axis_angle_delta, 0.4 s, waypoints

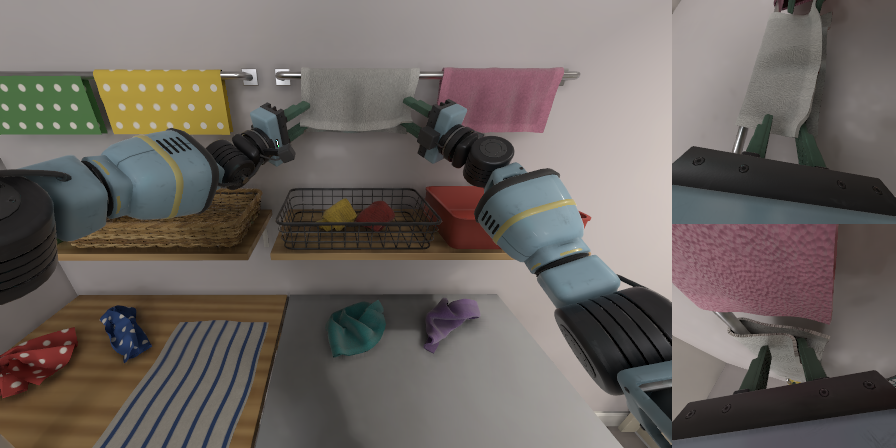R 780 -160 587, 74 56 37, 43 2 -90, 38. L 775 70 581, 69 -62 37, 47 0 -88, 32. Base. Head 0 26. Camera 148 0 618, 90 0 -44, 0 -100 0

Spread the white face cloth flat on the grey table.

right position: -0.6 -0.1 0.9; rotation: -0.99 0.03 -0.14 0.4; gripper: 1.7
left position: -0.6 0.0 0.8; rotation: -0.37 0.92 -0.11 0.5; gripper: 1.5
base: 0.0 0.0 0.0
head: 0.0 0.1
